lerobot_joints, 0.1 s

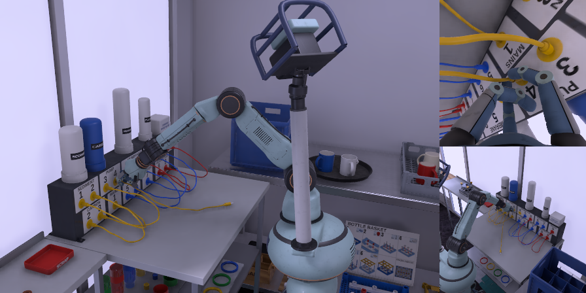R joints -15 33 91 -72 18 75, 688 115 142, 70 -10 -70, 71 10 70, 19, tips 0 28 101, 11 -7 139, -8 -8 138. Torso joints 286. Base. Camera -282 1545 889, 33 -88 -33, -93 -36 2
{"j1.pos": -14.9, "j2.pos": 32.7, "j3.pos": 91.4, "j4.pos": -71.9, "j5.pos": 18.2, "j6.pos": 74.7, "grip.pos": 13, "thumb_x.pos": 0.0, "thumb_y.pos": 27.8, "thumb_z.pos": 101.0, "index_x.pos": 11.5, "index_y.pos": -7.1, "index_z.pos": 138.5, "middle_x.pos": -8.0, "middle_y.pos": -7.6, "middle_z.pos": 137.8, "t1.pos": 285.7, "forward.pos": 0.0, "left.pos": 0.0, "turn_left.pos": 0.0}

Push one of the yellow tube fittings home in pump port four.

{"j1.pos": -14.3, "j2.pos": 35.1, "j3.pos": 86.6, "j4.pos": -65.9, "j5.pos": 18.5, "j6.pos": 68.1, "grip.pos": 5, "thumb_x.pos": 0.0, "thumb_y.pos": 27.7, "thumb_z.pos": 100.2, "index_x.pos": -0.5, "index_y.pos": -1.1, "index_z.pos": 135.5, "middle_x.pos": 4.0, "middle_y.pos": -2.6, "middle_z.pos": 133.8, "t1.pos": 285.9, "forward.pos": 0.0, "left.pos": 0.0, "turn_left.pos": 0.0}
